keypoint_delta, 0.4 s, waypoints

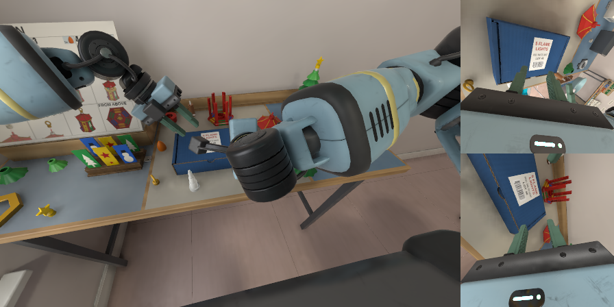R 15 272 287, -11 58 81, -7 -82 57, 40. L -117 266 337, 56 83 8, 82 -56 11, 40. Base. Camera 395, 0 74 67, 100 0 0

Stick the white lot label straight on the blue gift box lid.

R500500500500500500501500501 L483488503499500500499500500 B501499500
